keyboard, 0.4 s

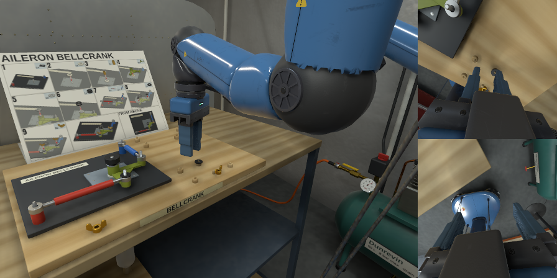R 386 177 706, 0 100 0, 94 0 35, 94. L -38 237 539, -1 100 -1, 42 1 91, 29. Camera 308, 1 37 93, 100 -2 0

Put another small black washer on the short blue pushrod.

L> d15 f5 w13 e5
